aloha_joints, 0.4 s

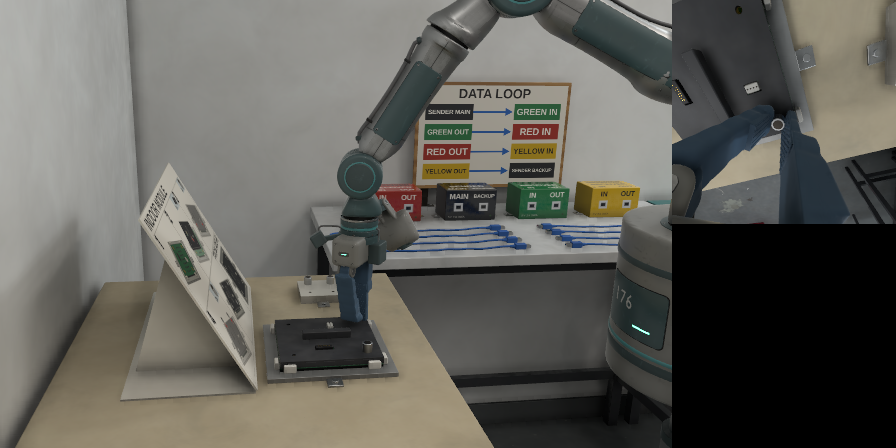R joints 13 55 94 0 31 -158, 600 -134 38, 0 0 -100, -58 -81 0, 15. Torso joints 258. Base. Camera 822 932 498, -16 -95 -27, -99 16 2
[0.232, 0.953, 1.640, 0.003, 0.548, -2.755, 0.16, 0.258, 0.000, 0.000, 0.000]

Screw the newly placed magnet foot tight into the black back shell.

[0.223, 0.944, 1.663, 0.008, 0.526, -1.789, 0.12, 0.258, 0.000, 0.000, 0.000]
